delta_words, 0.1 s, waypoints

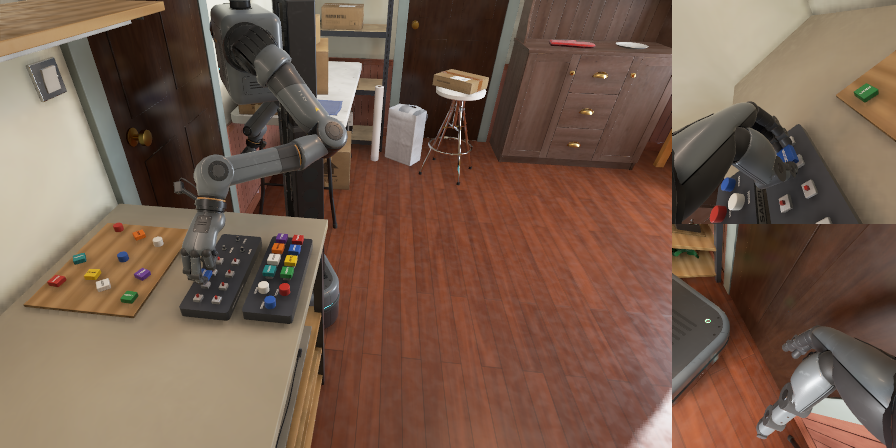R -395 900 1676, 23 97 8, -90 25 -35, 96, tips 17 -13 122, 29 106 123, 6 107 125, -18 107 121. L -292 597 656, -1 100 -4, 13 4 99, 22, tips 17 -27 123, 25 -65 124, 6 -65 125, -14 -42 57. Base. Camera 1468, 0 58 82, 100 -1 0

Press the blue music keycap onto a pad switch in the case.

R right 0 L down 2 tipaway 0 close 14t501487497i499507498m500506498r500501501 B500500500
